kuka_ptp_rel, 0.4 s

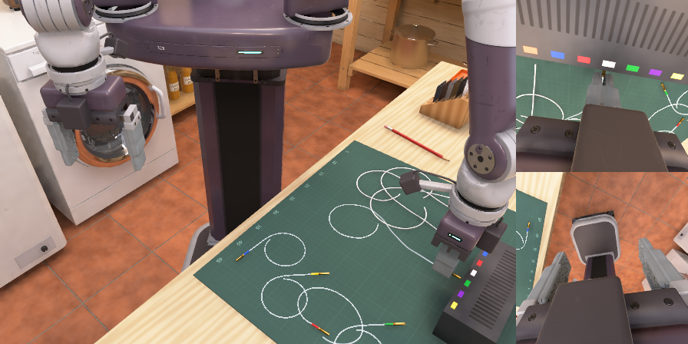R joints -12 11 40 95 0 35 12, 410 -113 196, 0 0 -100, 0 -100 0, 94. L joints 31 53 22 79 2 27 23, 435 408 46, -1 -2 -100, 82 -57 0, 3. Torso joints 813. Camera 874 172 582, -76 -9 -65, -11 99 -1

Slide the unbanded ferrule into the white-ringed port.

R: PTP_REL {A1 -0.02, A2 0.06, A3 -0.02, A4 -0.06, A5 -0.01, A6 0.03, A7 0.03}
L: PTP_REL {A1 0.36, A2 0.82, A3 -0.57, A4 -1.20, A5 -0.07, A6 0.97, A7 -0.28}
L: GRIP(0.0)
